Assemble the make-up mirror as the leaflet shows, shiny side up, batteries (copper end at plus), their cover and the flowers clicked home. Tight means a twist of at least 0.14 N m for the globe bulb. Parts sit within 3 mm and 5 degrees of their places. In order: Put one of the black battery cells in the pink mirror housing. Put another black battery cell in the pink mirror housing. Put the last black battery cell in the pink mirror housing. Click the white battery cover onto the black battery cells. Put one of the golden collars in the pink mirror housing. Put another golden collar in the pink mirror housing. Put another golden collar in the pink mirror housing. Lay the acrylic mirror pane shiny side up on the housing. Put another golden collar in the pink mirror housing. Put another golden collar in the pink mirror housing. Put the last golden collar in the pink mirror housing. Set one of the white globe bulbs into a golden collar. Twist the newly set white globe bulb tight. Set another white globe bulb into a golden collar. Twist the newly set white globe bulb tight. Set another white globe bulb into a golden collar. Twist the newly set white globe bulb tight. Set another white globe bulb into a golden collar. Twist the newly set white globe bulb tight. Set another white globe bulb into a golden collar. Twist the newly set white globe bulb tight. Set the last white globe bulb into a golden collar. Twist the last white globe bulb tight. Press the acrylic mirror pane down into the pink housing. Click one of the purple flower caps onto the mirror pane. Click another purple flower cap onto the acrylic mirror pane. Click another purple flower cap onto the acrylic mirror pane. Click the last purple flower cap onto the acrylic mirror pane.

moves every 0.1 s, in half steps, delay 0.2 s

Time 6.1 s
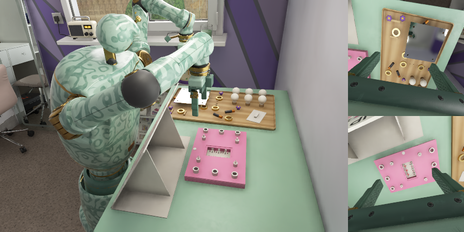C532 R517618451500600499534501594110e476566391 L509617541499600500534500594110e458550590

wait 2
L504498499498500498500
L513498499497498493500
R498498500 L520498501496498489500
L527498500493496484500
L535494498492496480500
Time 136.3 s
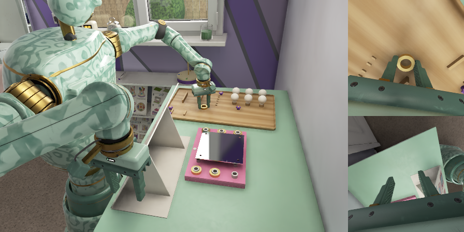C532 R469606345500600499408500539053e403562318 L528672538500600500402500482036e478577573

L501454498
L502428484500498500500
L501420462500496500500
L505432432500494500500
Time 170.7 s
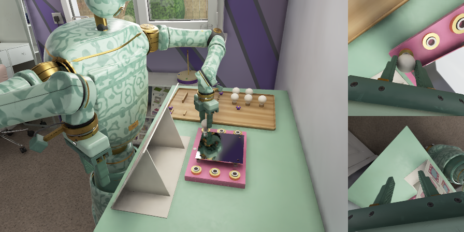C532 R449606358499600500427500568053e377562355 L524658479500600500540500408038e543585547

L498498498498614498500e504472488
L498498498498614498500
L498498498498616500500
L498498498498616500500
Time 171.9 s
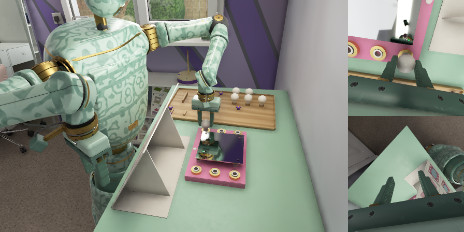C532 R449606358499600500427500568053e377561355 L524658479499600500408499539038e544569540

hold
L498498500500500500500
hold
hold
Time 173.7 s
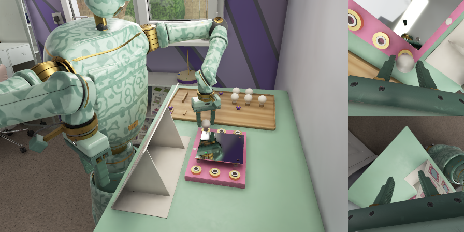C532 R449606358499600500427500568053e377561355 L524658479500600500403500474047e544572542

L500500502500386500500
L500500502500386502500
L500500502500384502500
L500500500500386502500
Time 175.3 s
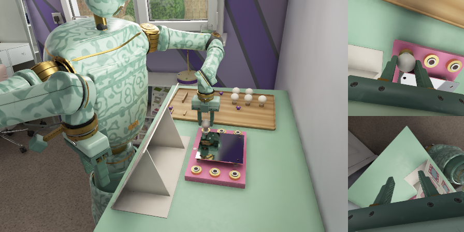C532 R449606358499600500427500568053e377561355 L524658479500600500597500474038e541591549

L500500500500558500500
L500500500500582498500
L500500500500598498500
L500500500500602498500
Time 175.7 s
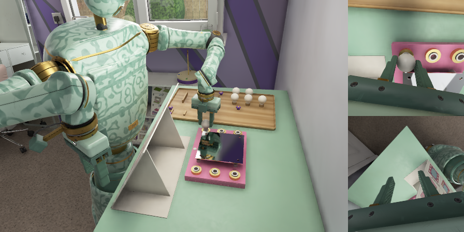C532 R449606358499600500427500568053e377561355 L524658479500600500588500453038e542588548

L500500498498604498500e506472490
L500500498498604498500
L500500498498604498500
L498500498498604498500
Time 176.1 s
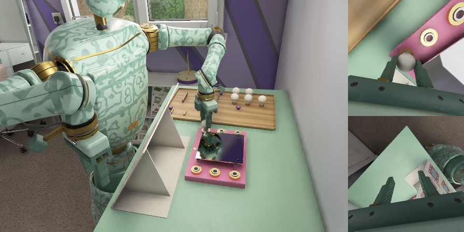C532 R449606358499600500427500568053e377561355 L524658479500600500535501406038e543584547

L498500498498604498500
L498500496498604498500e504474490
L498498496498592500500
L498498496498572500500
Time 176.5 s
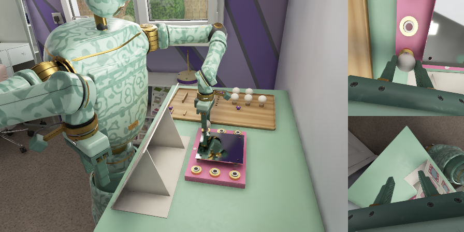C532 R449606358499600500427500568053e377561355 L524658479500600501453501412038e544579545

L498498496498546500500
L498498496496522500500
hold
L498498496498502500500
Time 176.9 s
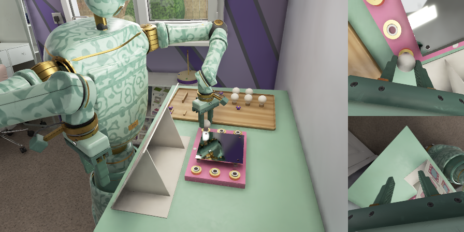C532 R449606358499600500427500568053e377561355 L524658479500600501419501441038e544575543

hold
hold
L498498496498512500500
L498498496498522500500
L498498496498528500500
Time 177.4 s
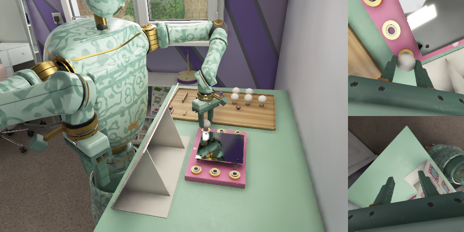C532 R449606358499600500427500568053e377561355 L524658479500600501418501442038e544575543

L498498496498528500500
L498498496498530500500
L498498496498530500500
L500498500500500500500
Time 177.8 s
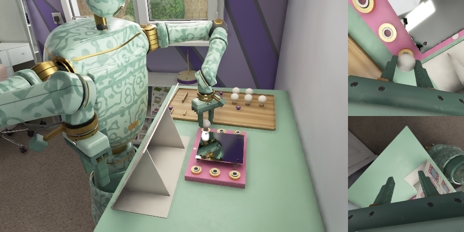C532 R449606358499600500427500568053e377561355 L524658479500600501410500457038e544574543

hold
hold
hold
hold
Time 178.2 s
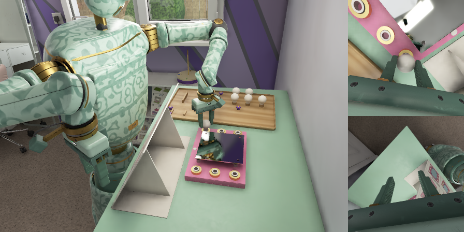C532 R449606358499600500427500568053e377561355 L524658479500600500407500463038e544574543

L498500500500498500512
hold
L498498502
L500488500
L500478500498500500508
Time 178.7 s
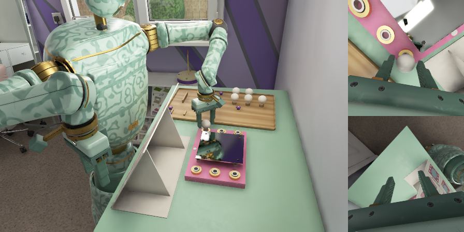C532 R449606358499600500427500568053e377561355 L524658479500600501408500462050e544574543

L498476500
L498480502
L500488502
L500494500
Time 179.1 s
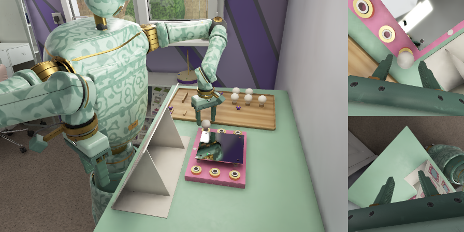C532 R449606358499600500427500568053e377561355 L524654479500600500408500462058e544572544

hold
hold
hold
B494505499
B484513497
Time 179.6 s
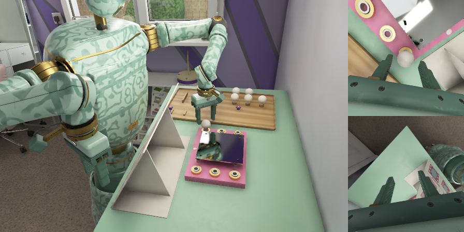C532 R449606358499600500427500568053e377561355 L524653479500600500408500462058e544571544

B474521496
B468526495
B466527494
B469524495
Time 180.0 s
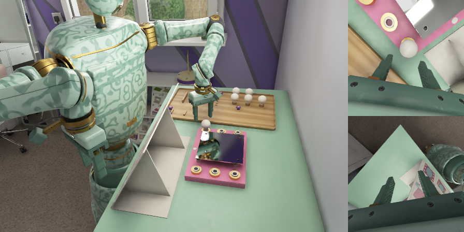C532 R445606367499600500427500569053e374561362 L521653488500600500407500462058e542571550

B477518496
B488509498
hold
hold
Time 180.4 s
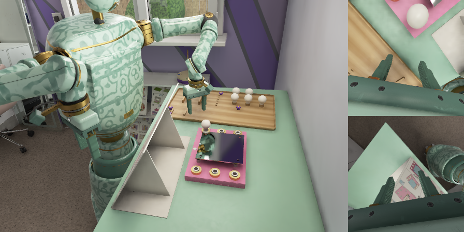C532 R438606381500600499428500569053e367561378 L516653500500600499407500464058e538571564

hold
hold
hold
hold
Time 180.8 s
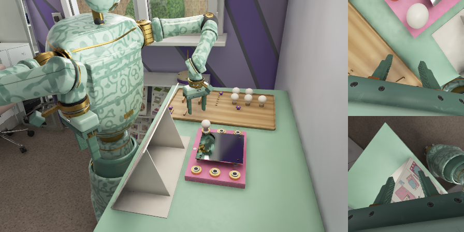C532 R438606381499600500428500570053e366561379 L516653500500600500407500464058e537571565

L518500513
L539498531500498500500
L561498548500494500500
L578500560500490500500
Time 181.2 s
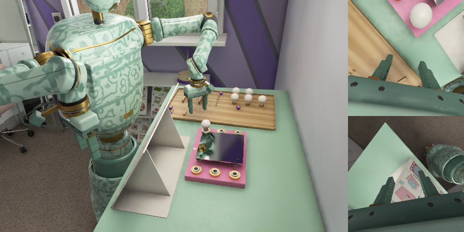C532 R438606381499600500428500570053e366561379 L519653502500600500407500464058e537571566

L588500565500488500500
L588498565500486500500
L588498567500486498500
L588500567500486498500
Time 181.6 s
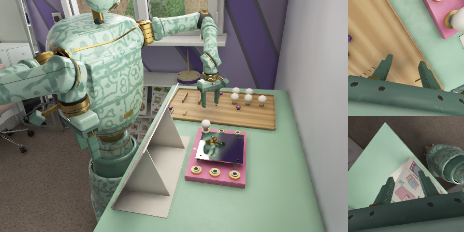C532 R438606381499600500428500570053e366561379 L535653514499600500410499457058e533571581

L588500567500486498500e483496531
L590498567502486498500
L588498565502486498500
L588500565500486500500
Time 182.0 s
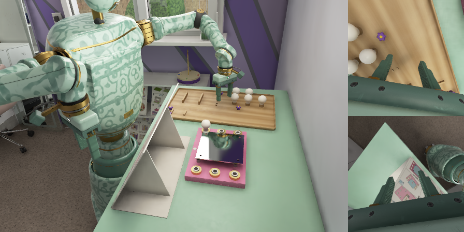C532 R438606381499600500428500570053e366561379 L554653528500600499415500448058e528571591

L588500565500486500500
L588498565500486498500
L586500564500488498500
L582500562500492498500
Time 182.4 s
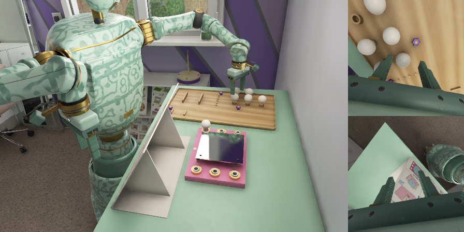C532 R438606381499600500428500570053e366561379 L570654540499600500420499441058e527572593

L565502548
L545502533
L522502515
L508500506
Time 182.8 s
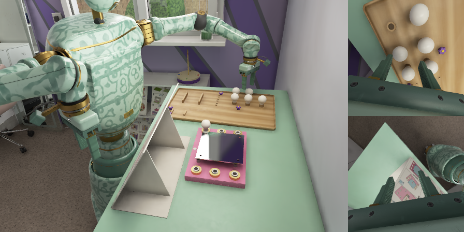C532 R438606381499600500428500570053e366561379 L588654554499600499423499436058e529573589

hold
hold
L500514500
L500530500
L500538500
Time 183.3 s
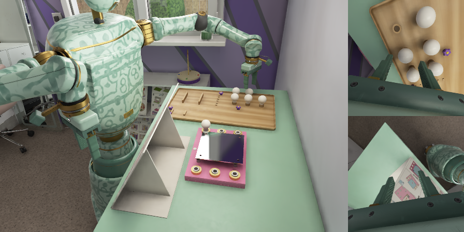C532 R438606381499600500428500570053e366561379 L590654555500600500423500436058e530574588

L500538502502500500500
L500530502
L498522500
L498510500
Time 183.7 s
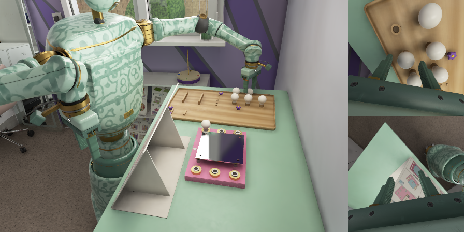C532 R438606381499600500428500570053e366561379 L590661555500600500423500436058e531577586

hold
hold
L500498500500500500460
L500500500500500500460
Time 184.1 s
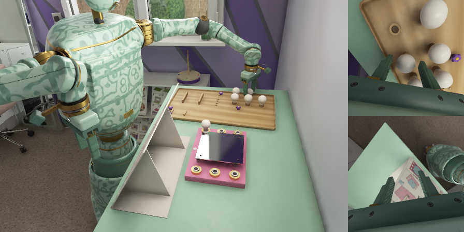C532 R438606381499600500428500570053e366561379 L590664555500600500423500436058e531578585

L500500500500500500460
L498500500500500500490
L498500500500500500490
L500500502500500500490
hold
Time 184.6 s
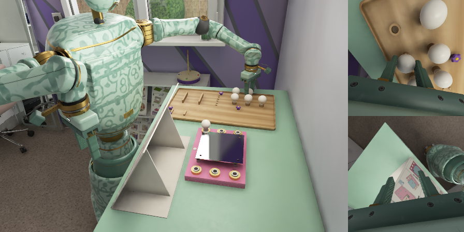C532 R438606381499600500428500570053e366561379 L590664555500600500423500436038e531578585

hold
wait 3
L498474500
L496448496500498500500
L487428482500486500500e492460516
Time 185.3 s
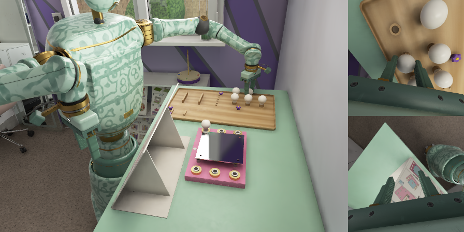C532 R438606381499600500428500570053e366561379 L590664555500600500423500436038e531578585

L477426465500472502500e494464512
L460438439500446502500e496470506
L448460417498424504500
L441478404498412504500
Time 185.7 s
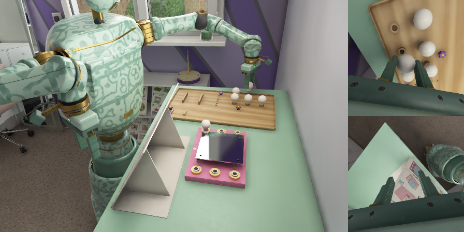C532 R438606381499600500428500570053e366561379 L588653553500600501428501431038e529572588

L439492402498408504500
L437498400500404502500
L437498398500402502500
L437498400498402504500
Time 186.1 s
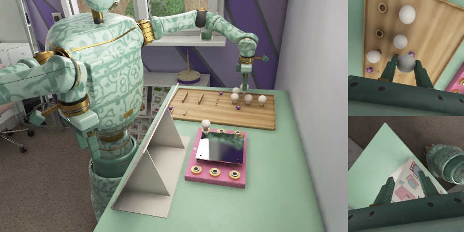C532 R438606381499600500428500570053e366561379 L576646533500600500483500401038e531569585

L437498400498402504500
L437500400500404504500
L437500400500404502500e518502431
L437500400500402502500e516506426
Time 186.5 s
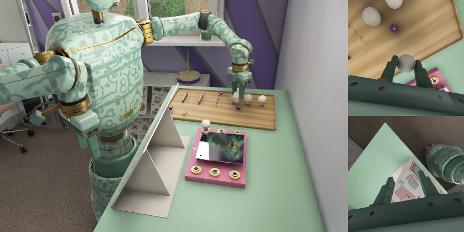C532 R438606381499600500428500570053e366561379 L563646512500600500551500414038e535570576

L437500400500406502500
L439506402500420502500
L443512408498440502500
L456520429498466502500
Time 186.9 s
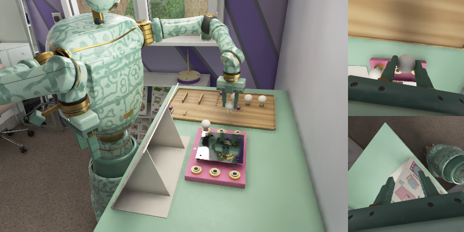C532 R438606381499600500428500570053e366561379 L550646490500600501594500466038e538572560

L473526457
L487518482
hold
L500500500
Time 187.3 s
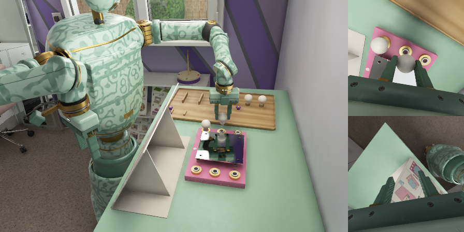C532 R438606381499600500428500570053e366561379 L541650475499600500600501494038e538577546

hold
L500502502
L502514504
L502530506500500498500
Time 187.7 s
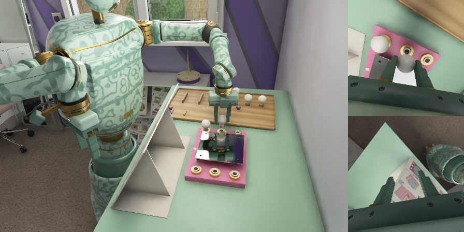C532 R438606381499600500428500570053e366561379 L540651474499600500600501493038e538578545

L502534504
L500526502
L500512500
L500504500500502500500
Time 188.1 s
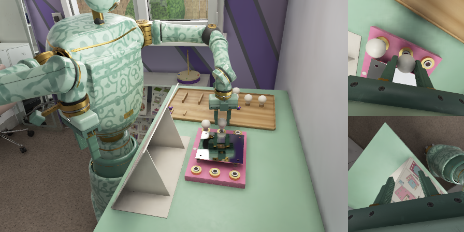C532 R438606381499600500428500570053e366561379 L541656475500600500600500493038e538580545

L500504500500522500500
L500504500500546500500
L500504500500576498500
L500504500500598498500
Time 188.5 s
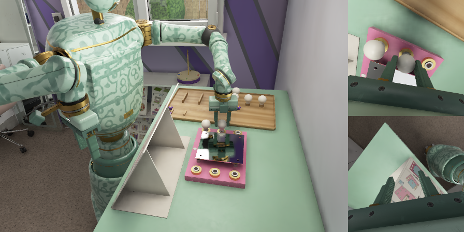C532 R438606381499600500428500570053e366561379 L541657475500600500599500488038e538581545

L500504500500608498500
L500504500498612496500e500480492
L498504500498612496500
L498504500498612496500
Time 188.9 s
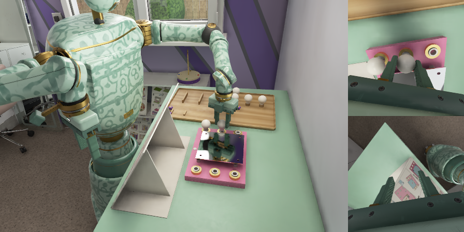C532 R438606381499600500428500570053e366561379 L541657475499600500572501431038e538578544

L498504498496614496500
L498504498496614498500
L498504500496612498500
L498504500496612500500
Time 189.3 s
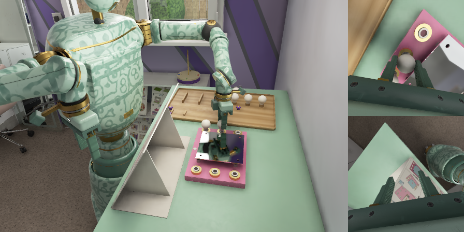C532 R438606381499600500428500570053e366561379 L541658475500600501500501400038e538574542

L498504500496612500500
L498504500498612500500
L498504500498610500500
L498504500498612500500e500488494
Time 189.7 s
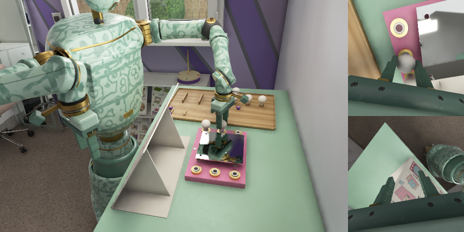C532 R438606381499600500428500570053e366561379 L541658475501600501428501431038e537572541

L498504500498612498500
L498504500498612498500
L498504500498612498500
L498504500498612498500
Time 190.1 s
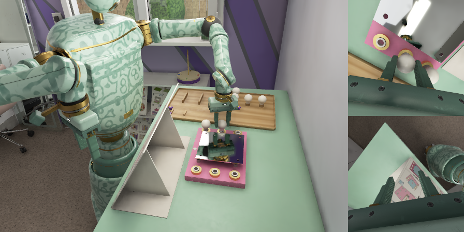C532 R438606381499600500428500570053e366561379 L541658475500600500400500503038e537570540

L498504500498612496500
L500504500498612496500
L500504498498612496500
L500504498496612496500
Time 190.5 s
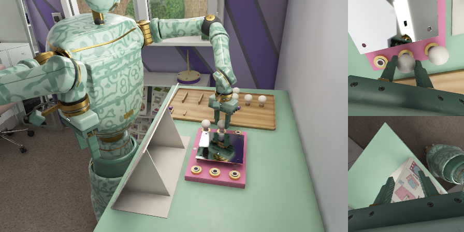C532 R438606381499600500428500570053e366561379 L541658475499600501433499574038e537568539

L500504498496612496500
L500504498496612498500e498490498
L500504498496612498500
L500504498496608498500
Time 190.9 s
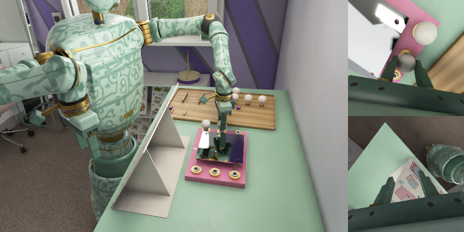C532 R438606381499600500428500570053e366561379 L541658475500600502507498600038e537566537

L498504498496590500500
L498504496496566500500
L498504496496538502500
hold
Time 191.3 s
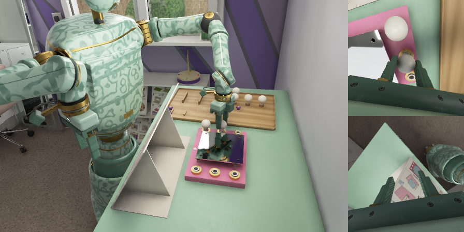C532 R438606381499600500428500570053e366561379 L541658475501600501572498569038e536565537

hold
L498504496498500502500
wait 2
L498502496498500502510
L498500496498498502500
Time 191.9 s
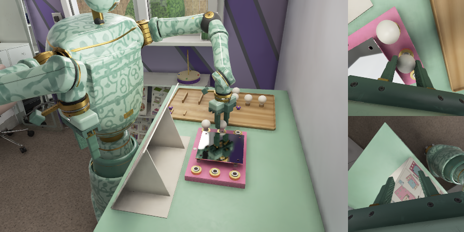C532 R438606381499600500428500570053e366561379 L541658475501600501582499557038e536564537

L498500496498478502500
L500498500498454502500
L500498502500424502500
L500500502500402502500
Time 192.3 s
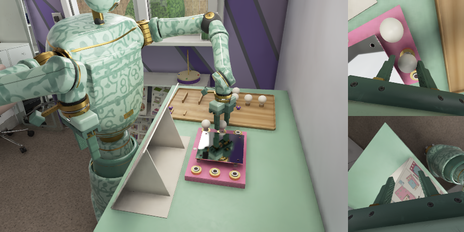C532 R438606381499600500428500570053e366561379 L541658475500600500576500565048e536565537

L500500500500392502500
L498500502500390502500
L500498502500390502500
L500498500500390502500
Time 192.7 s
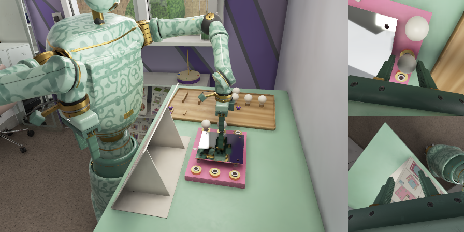C532 R438606381499600500428500570053e366561379 L541658475500600500525500597048e537566538

L500500500500390502500e500502502
L498500500500390502500
L498498502500390502500
L500500502500390502500
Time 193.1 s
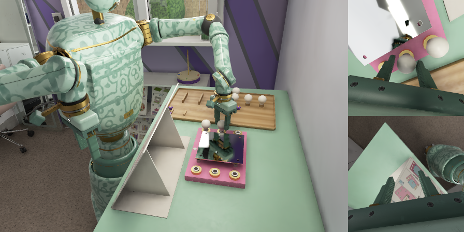C532 R438606381499600500428500570053e366561379 L541658475500600500440500580048e537567539

L500500502500390502500
L500498500500390502500
L500498500500390502500
L500500500500390502500
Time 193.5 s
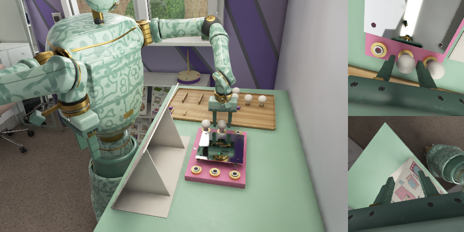C532 R438606381499600500428500570053e366561379 L541658475500600500402500522048e537569540

L500500502502390502500
L498500502502390502500
L500500500500390502500
L500498500500390502500
